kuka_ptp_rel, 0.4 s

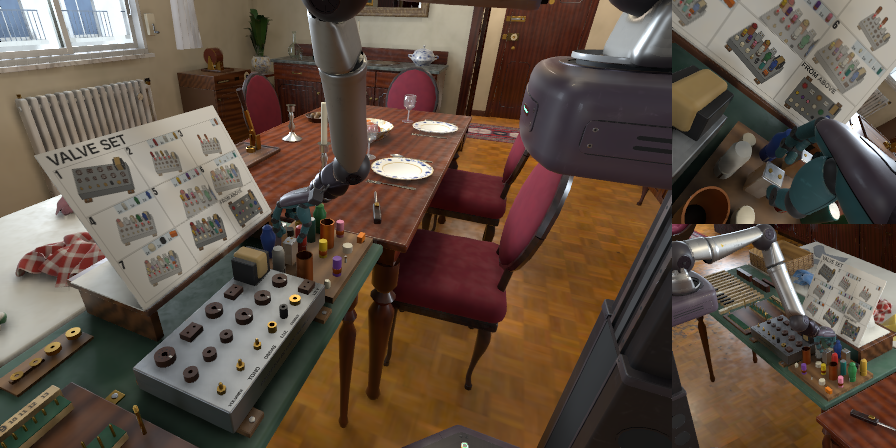R joints -3 93 -28 84 -22 -47 39, 580 -127 98, 14 0 -99, 99 0 14, 34, tips 15 22 125, 23 71 126, 6 71 125, -10 40 66, -22 39 60. Torso joints 963. Base. Camera 183 541 558, 34 -81 -49, -92 -40 2

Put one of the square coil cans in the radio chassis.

PTP_REL {A1 -0.08, A2 1.97, A3 0.03, A4 -2.15, A5 1.32, A6 0.73, A7 0.09}
GRIP(33.6)
SET_torso({t1 -2.0})
